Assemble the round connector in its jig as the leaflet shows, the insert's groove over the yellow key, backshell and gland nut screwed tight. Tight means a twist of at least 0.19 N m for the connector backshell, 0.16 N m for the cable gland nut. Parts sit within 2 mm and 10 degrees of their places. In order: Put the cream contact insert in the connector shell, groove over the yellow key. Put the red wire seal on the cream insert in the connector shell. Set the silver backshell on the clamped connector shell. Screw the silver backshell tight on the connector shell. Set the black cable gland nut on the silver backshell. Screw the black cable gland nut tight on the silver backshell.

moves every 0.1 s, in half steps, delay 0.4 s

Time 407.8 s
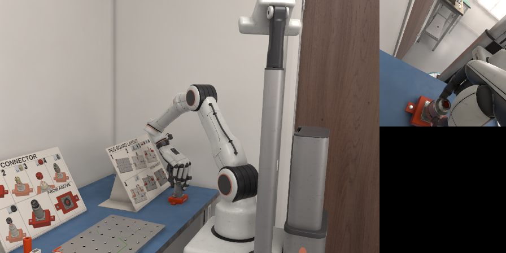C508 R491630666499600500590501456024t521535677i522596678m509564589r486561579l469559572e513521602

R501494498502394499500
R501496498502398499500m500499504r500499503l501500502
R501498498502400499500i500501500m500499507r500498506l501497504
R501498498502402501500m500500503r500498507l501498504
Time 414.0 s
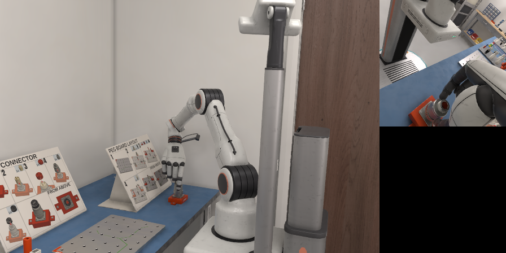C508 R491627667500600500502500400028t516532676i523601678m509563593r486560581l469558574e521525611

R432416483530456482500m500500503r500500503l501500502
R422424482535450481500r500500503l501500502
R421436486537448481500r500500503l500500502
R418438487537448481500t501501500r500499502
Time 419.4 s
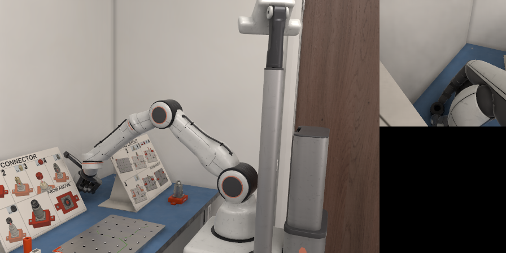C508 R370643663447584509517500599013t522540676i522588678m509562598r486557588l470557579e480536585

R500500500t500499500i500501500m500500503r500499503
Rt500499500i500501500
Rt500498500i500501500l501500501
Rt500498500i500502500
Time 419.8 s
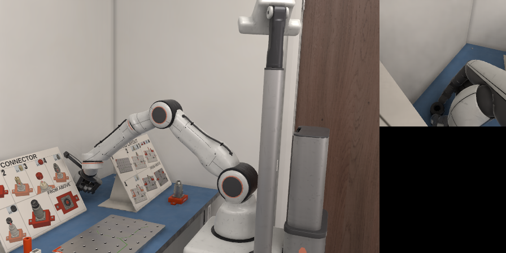C508 R370643663447584509517500599014t522540676i522588678m510562594r486558583l470557576e480536585

Rt500496500i500506500m500500502r500500501l501500501
Rt500496500i500506500m499500503r500500503l500500502
Rt500496500m499500503r499501505l500498504
Rm499500503r499501505
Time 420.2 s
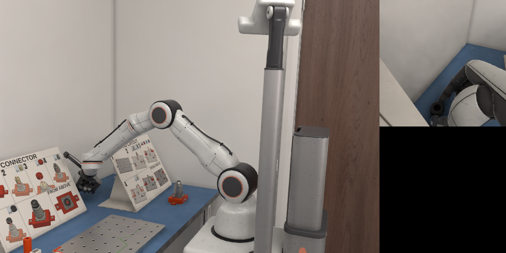C508 R370643663447584509517500599018t522538677i522590678m510562597r486557586l470557578e480536585

Rt499498500i499500500m500500503r500500503l500500502
R500500500t499500500m500500503r500500502l500500502
R498502499t500501500m500500503
R498502499t500501500m500500503r500500501l501500502
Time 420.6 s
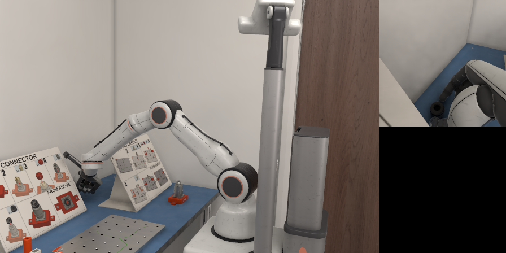C508 R370643663447584509517500599025t522534676i522596678m509562600r486557591l470555581e480536585

hold
Rt499501501
hold
Rt499504500i500497500
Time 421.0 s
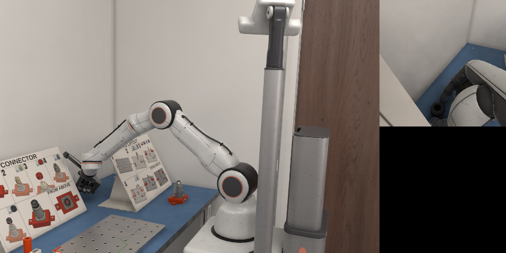C508 R369643663447584509517500599025t522534676i521597678m509562604r486557593l469555584e480536585

R500500500t499507500i500494500
Ri500494500
Rt499506500i500493500
Rt499504499i500495499
Rt500512497i502489497m500500497r500500497l500501498
Rt501519494i503482494m500499495r500500496l501500496
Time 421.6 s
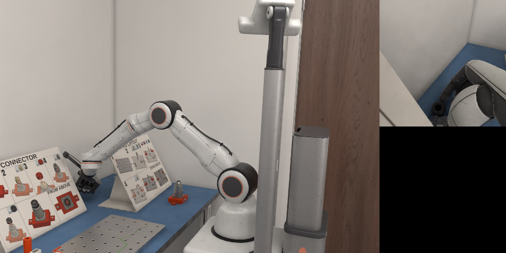C508 R369643663447584509517500599018t522538677i522593679m509562605r486557594l470555584e480536585

Rt501522494i503481494m500500495r500500496l501501496
Rt501522494i503480494m500500495r500500496l501501496
Rm500500496r500500496l501501496
Rm500500496r500501496l500501497
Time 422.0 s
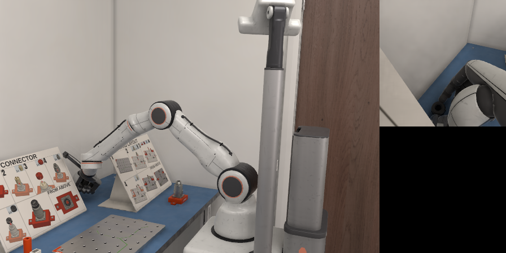C508 R369643663447584509517500599015t522540677i522590678m509562602r486557591l470556582e480536585

Rm500500496r500501496l500501497
Rm500500496r499501496l500501497
Rm500500496r499501496l500501497
Rm500501496l500501497
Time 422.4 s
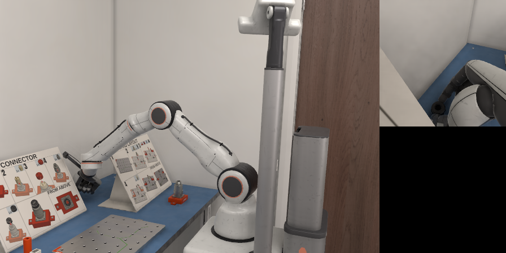C508 R369643663447584509517500599014t522541677i522590678m509562597r486557587l470557578e480536585

R504496501r500502498
R508478502499508502500m500502498r500502498l500501499
R511458505498516506500t501519495i502483495
R511442512497530512500t501516496i501485496m500501499r499502499
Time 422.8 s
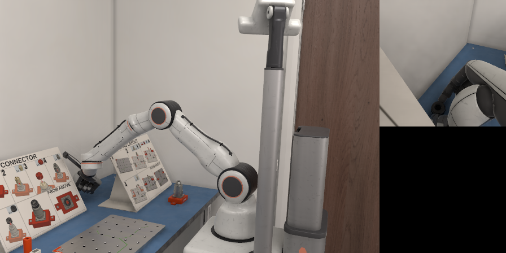C508 R369643663447584509517500599014t523541677i522590678m509562591r486558581l469559573e480536585

R516438517496546515500t502518495i502483495
R519442514493556517500t502520494i503481494
R520450504493560519500t502521494i503480494
R523458494490560520500
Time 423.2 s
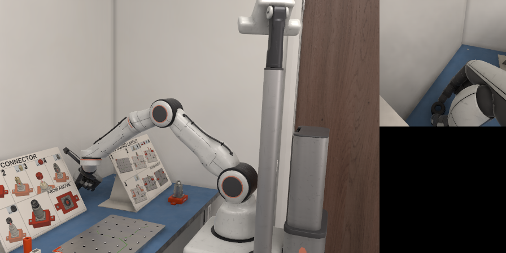C508 R371638664445583513525502597015t522541677i522590678m509564589r486560580l469560572e481534584

R527466487488560520500
R529472477488558520500
R530480469486558521500
R530486461484560520500
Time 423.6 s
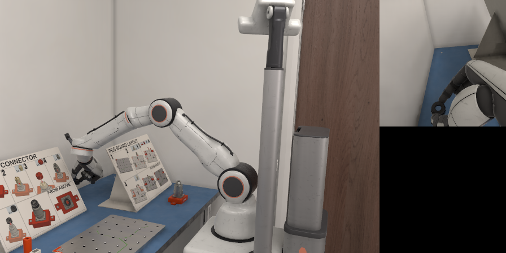C508 R375625667444576532562513577014t522542677i521590678m510564589r485561580l469560572e480534581

R532492453484562518500
R534500447484560518500
R535504443482558518500
R541502430480558513500
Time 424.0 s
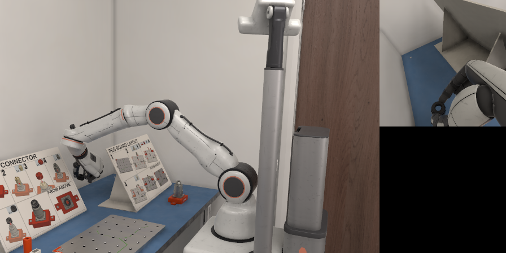C508 R381620663450572549586531541014t522542677i521590678m510564589r485561580l469560572e478535579

R548498420475554507500
R560488413470538502500
R575478413468518495500
R590472417467498491500
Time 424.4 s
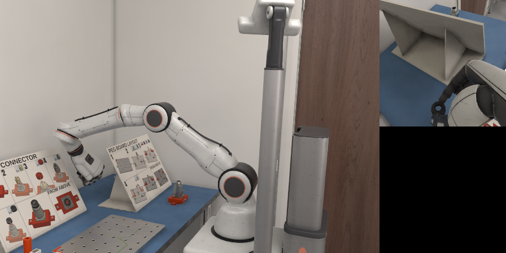C508 R389620651466573559589545496014t522542677i521590678m510564589r485561580l469560572e476538577

R599472428468482489500
R610474442475476487500
R615478460483478485500
R621482483497478482500
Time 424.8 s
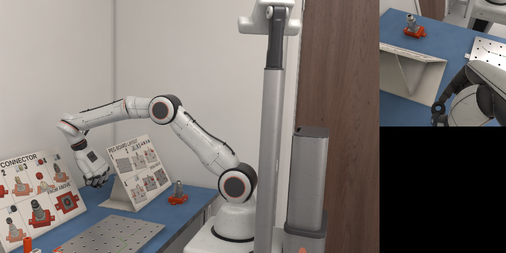C508 R404618632478584550585541467014t522542677i521590678m510564589r485561580l469560572e481530575

R623484506507478481500
R616488531513478483500
R612492553517478484500
R605496569519478485500
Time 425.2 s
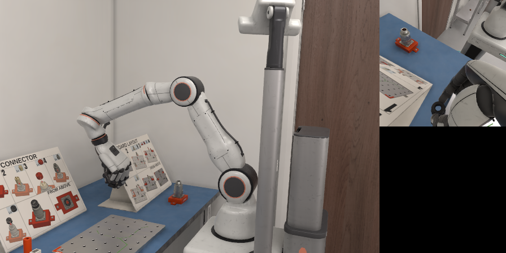C508 R428613620478592533593530479014t522542677i521590678m510564589r485561580l469560572e499513569

R600498578519478485500
R599500584516476486500
R597502584516476486500
R591500582516478486500
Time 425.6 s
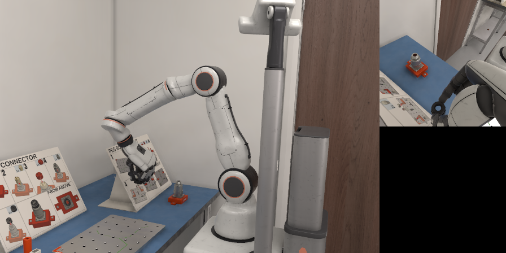C508 R453611629480590539598522499014t522542677i521590678m510564589r485561580l469560572e517504564

R586500578515480485500
R575500567512484487500
R561500555512488489500
R548500543509490490500
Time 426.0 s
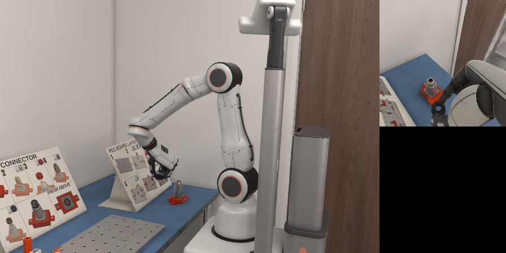C508 R474611648479586546597513520014t522542677i521590678m510564589r485561580l469560572e529501561

R533500530507494491500
R518498516
R507498504502500499500
Rt503517496i503482495
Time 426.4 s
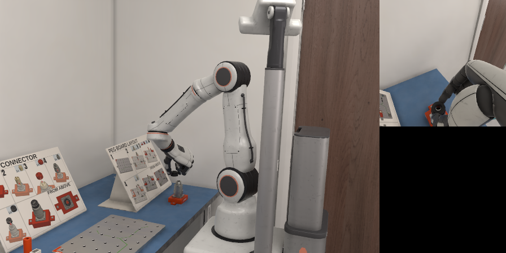C508 R490612663480584550594503534014t522542677i521590678m510564589r485561580l469560572e536500560

Rt502511498i502488497r500500499
R500504500t501509498i501490497
R502516501
R502530501
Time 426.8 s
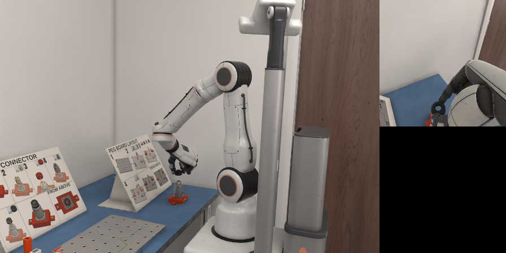C508 R492611665481584551594500535014t522542677i521590678m510564589r485561580l469560572e536500560

R502532501i501491498
R502524501
R502512501
hold
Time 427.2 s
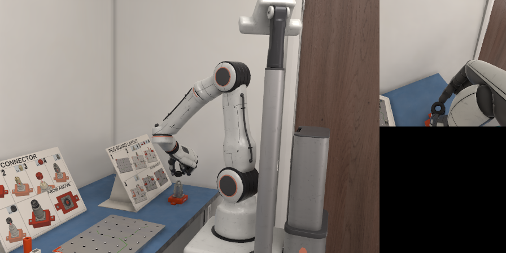C508 R493615665481584551594500535015t522540677i521590678m510564589r485561579l469560572e534500562

hold
hold
R501500496
R501502496
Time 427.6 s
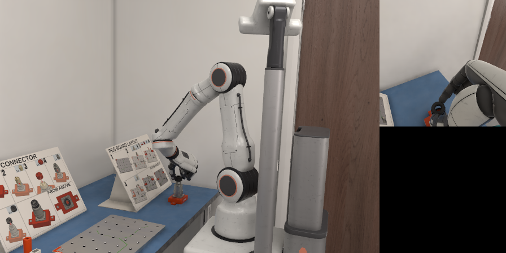C508 R493619666481584551594500535015t522541677i521590678m510564589r485561579l469560572e533501564

R501504498
R501504498
R501504498
R500504500
R500504500
R502504501
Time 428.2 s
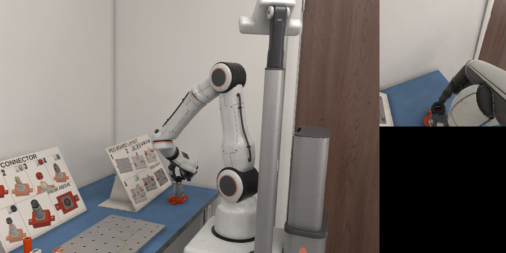C508 R493619665481584551594500535015t522541677i521590678m510564589r485561579l469560572e532501564

R502504499
R501504498
hold
R500504500
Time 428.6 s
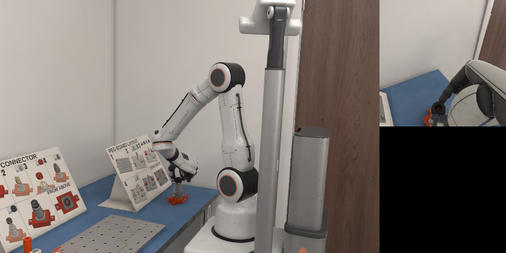C508 R493621665481584551594500535015t522541677i521590678m510564589r485561579l469560572e532501565

R500506500t500511497i502487496
R500498500t500513497i502485496
Rt500514496i502484495
hold
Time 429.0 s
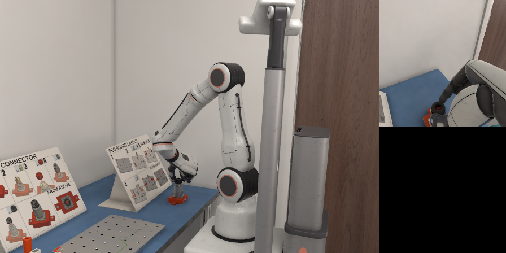C508 R493621665481584551594500535015t523542677i521591678m510564589r485561579l469560572e531501565

hold
hold
hold
R500500500500504500500t500509498i502490497
R498500499500518500500
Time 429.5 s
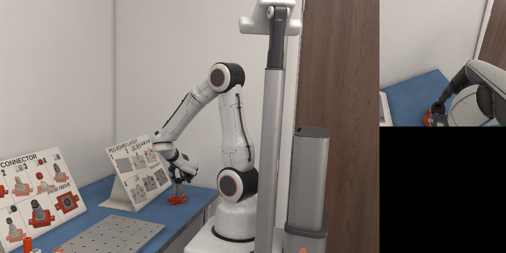C508 R493621665481584551594500535014t523542676i521590678m510564589r485561579l469560572e531501565

R494502498500530500500t500510498i501489497
R494502500500536500500t501513497i501489497
R494504498500538500500t502515496i502486496
R494504498500538500500
R496502501500538500500m500499501r500500501
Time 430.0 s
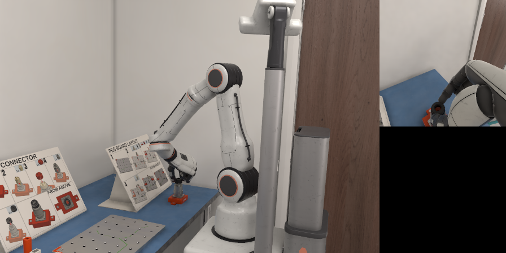C508 R493621665488584553597500523014t521541676i522589678m510564589r485561579l469560572e527502568

R496502501500538500500m500499502l501499501
R496504501500534500500r500499502l501499502
R499504502499522502500m500500502
R502502501
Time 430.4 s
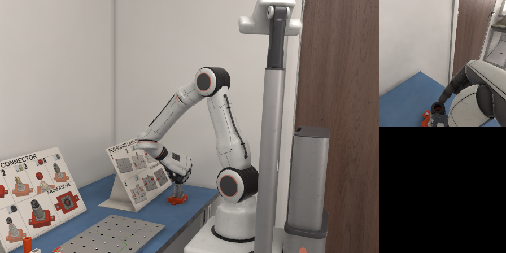C508 R492621665503584555600500494013t521542676i522589678m510564589r486561579l469560572e518506575

Rt502512497i501487497
hold
R500498500
Rm499500502r500500501l501499501
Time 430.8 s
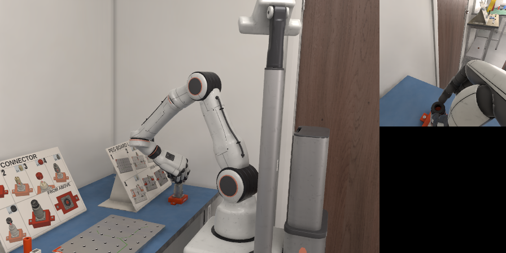C508 R491621665512584553597500478013t521542676i522589678m510563591r486560582l469559574e514509579

R502500501
hold
Rt503513497i502486496
Rt503515497i502485496
hold
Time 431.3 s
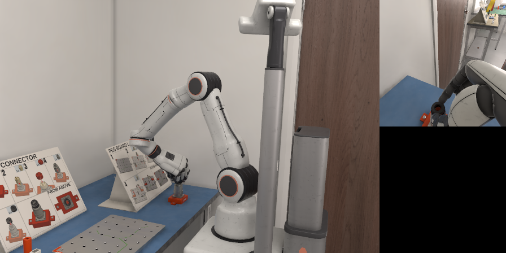C508 R491621665512584553597500478013t521542676i522589678m509563592r486560582l469558575e514509579

Rt503516496i502483495m500500499r500500499l500501499
Ri502484495
R500500500t501507498i501493498
Rt500499500i500501500m500500501r500500501l500499501
Ri500501500
Rt500498500i500501500
Rt500498500i499502500l501500500
Rt500496500i499503500
Rt500492500i499509500m500500503r500498504l501500502
R502498499t500494500i500508500m500501506r500498507l500499502
Ri500504500m500500506l501497505
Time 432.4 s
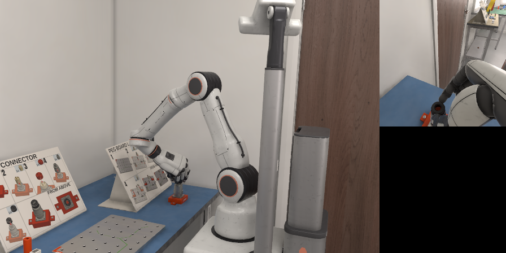C508 R491621665512584553597500478016t521540677i522592678m509563593r486560583l469558575e514509579

Rm500501505r500499506l501497505
Rm500500503r500500503
Rm500500503r500500503l501500503
R504500501495486496500m500500503
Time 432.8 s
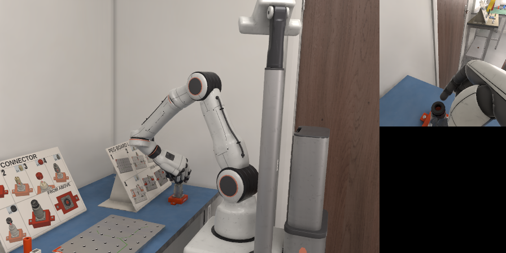C508 R491621665512584553597500478027t521533677i521601678m509563598r486558589l469556578e514509579

R505502504488466492500l500501502
R507502504484458491500m499500503
R506500502482454489500l500501501
R505498504482454489500m500499502
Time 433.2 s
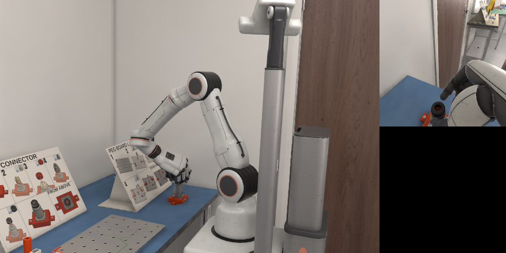C508 R491621665511584553598500479027t521533677i521600678m509563602r486557593l470554583e514509579

R503496503482456491500
R503496505482456491500
R503498505484454491500
R503498505484454491500
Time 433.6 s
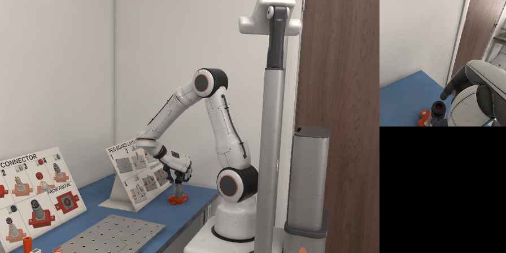C508 R492622666501591542598491517027t521533677i521600678m509562605r486557594l470555584e520505574

R503496505484456489500
R501498504482456489500
R501500504482454491500
R500498506484454491500
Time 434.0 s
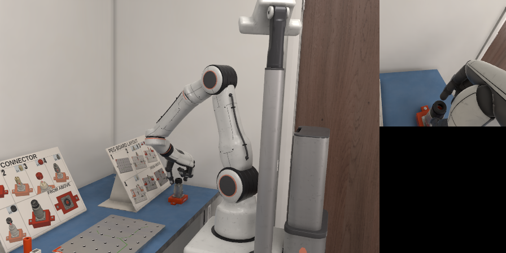C508 R492622666495596528585489551027t521533677i521600678m509562605r486557594l470556584e528502569

R500498506484456491500
R498498506484456491500
R498498506484456491500
R499498504489470495500
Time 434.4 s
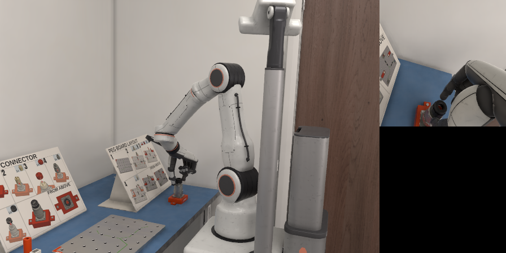C508 R492622667496599513560492579027t521533677i521600678m509562605r486557594l470556584e533501566

R499498502496490499500
hold
R501498498502500501500
hold
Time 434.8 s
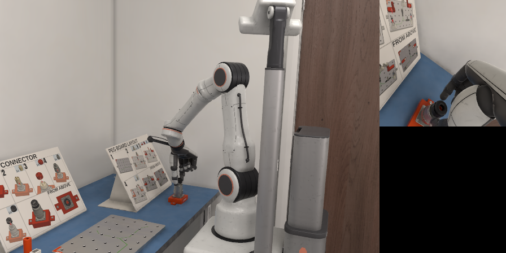C508 R492622667500600500534500594027t521533677i521600678m509562605r486557594l470556584e536501565

Rt500501500i500497500
Rt500505500i500493500
R501496498
R501496498499502502500t500505500i500493500
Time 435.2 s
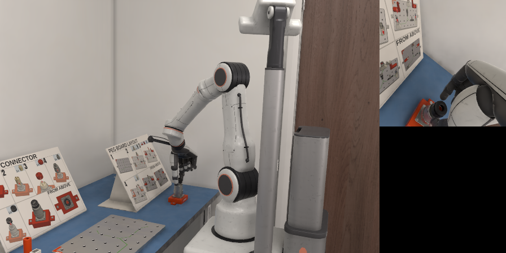C508 R492622667500600500533500594027t521533677i521600678m509562605r486557594l470556584e536500565

R501498498499504502500t500504500i500493500
R502498501500510500500t500504500i500493500
R500500500500520500500t500502500i500496499
R501502498500538500500t501510497i502489496m500500497r500500497l500500498
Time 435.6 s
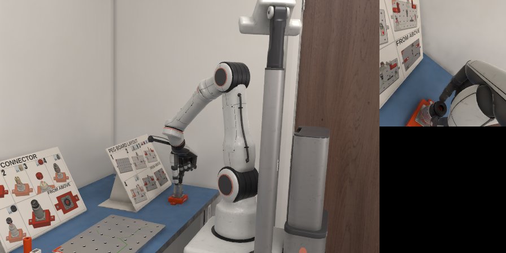C508 R492622667500600501533500594019t521537677i521594679m509562605r486557594l470556584e536500564

R501502498498556499500t502518495i503482494m500499495r500500496l501500496
R501502498498566499500t502522494i503479493m500500495r500500496l501501496
R501504498500570500500t503521494m500500495r500500496l501501496
R501504498498566499500t503522494i503479493m500500495r500500496l501501497
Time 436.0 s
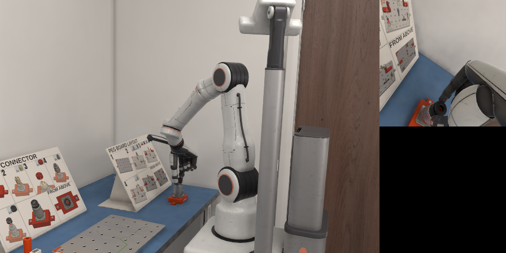C508 R492622667499600501545500589016t521539677i521590679m509562605r486557594l470556584e535501566

R501504498498566499500m500500496r500501496l500501497
R501504498498566499500t503521494m500500496r500501496l500501497
R501504498498568499500m500500496r499501496l500501497
R501504498498568499500m500500496r499501496l500501497
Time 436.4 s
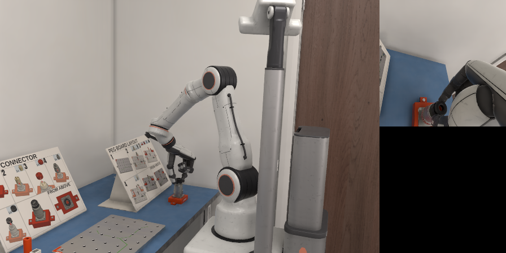C508 R492622667499600501582500557014t520540676i522589678m509562599r486557588l470557579e526504574

R501504498498568501500m500501496r499501497l500501497
R501504498498568501500
R501504498498568501500m500502498r500502498l500501499
R501504498498568501500
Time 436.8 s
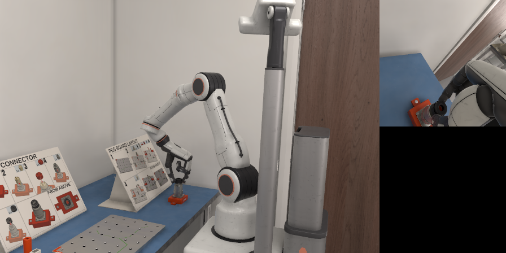C508 R492622667500600501600500509014t520541676i522589678m510562593r486558583l470558575e518510585

R501504496499568502500
R501502496499566502500
R501502498499566502500
R501504498499566504500
